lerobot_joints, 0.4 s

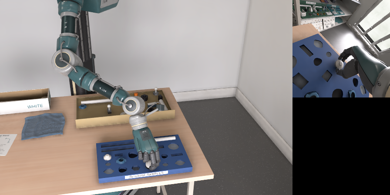R joints 19 36 -26 65 12 -47 53, 572 -391 782, 1 1 -100, 84 -55 0, 30, tips 15 25 124, 24 70 125, 6 70 126, -11 43 56, -22 41 51. Torso joints 841. Base. Camera 1059 -1209 1600, -46 74 -49, 85 52 0
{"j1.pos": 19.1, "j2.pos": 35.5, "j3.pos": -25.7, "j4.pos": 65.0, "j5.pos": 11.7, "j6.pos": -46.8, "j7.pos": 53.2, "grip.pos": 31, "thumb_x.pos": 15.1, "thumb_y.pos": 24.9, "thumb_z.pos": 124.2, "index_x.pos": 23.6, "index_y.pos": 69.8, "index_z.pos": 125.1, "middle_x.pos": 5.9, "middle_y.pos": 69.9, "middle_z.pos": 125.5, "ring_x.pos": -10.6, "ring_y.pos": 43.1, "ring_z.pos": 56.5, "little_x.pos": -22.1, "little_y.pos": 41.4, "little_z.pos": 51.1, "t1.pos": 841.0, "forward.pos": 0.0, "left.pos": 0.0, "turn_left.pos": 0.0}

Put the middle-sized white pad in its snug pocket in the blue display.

{"j1.pos": 19.4, "j2.pos": 35.1, "j3.pos": -25.9, "j4.pos": 64.1, "j5.pos": 10.9, "j6.pos": -46.6, "j7.pos": 53.2, "grip.pos": 16, "thumb_x.pos": 15.6, "thumb_y.pos": 33.5, "thumb_z.pos": 122.3, "index_x.pos": 23.7, "index_y.pos": 66.1, "index_z.pos": 124.6, "middle_x.pos": 5.9, "middle_y.pos": 65.0, "middle_z.pos": 123.6, "ring_x.pos": -10.8, "ring_y.pos": 43.3, "ring_z.pos": 56.3, "little_x.pos": -21.8, "little_y.pos": 41.4, "little_z.pos": 51.0, "t1.pos": 841.0, "forward.pos": -0.1, "left.pos": 0.1, "turn_left.pos": 0.0}
